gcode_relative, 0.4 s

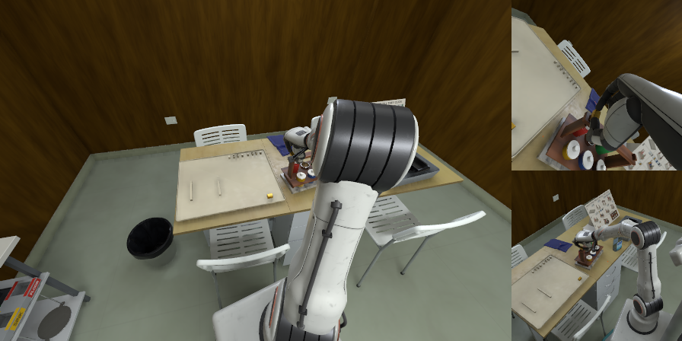R 609 -329 207, 25 -22 -94, 97 3 24, 9, tips 25 44 155, 25 86 157, 9 64 89, -15 61 79, -31 59 72. Base. Head -24 43. Camera 17 122 794, 66 -29 -69, -40 -91 0

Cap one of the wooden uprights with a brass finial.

G91 G1 X4.3 Y-2.7 Z-5.3 A7.4 B3.5 C-0.7 S0.0
